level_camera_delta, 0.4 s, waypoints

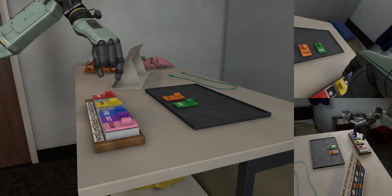R -119 110 641, 4 100 5, 77 0 -64, 38, tips 20 17 149, 19 95 150, 8 53 89, -13 49 79. Base. Camera 230, -1 29 96, 100 3 0

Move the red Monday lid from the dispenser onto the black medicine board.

R496498513498465502485t500509500i500488500m500500500r500500500 B500500500
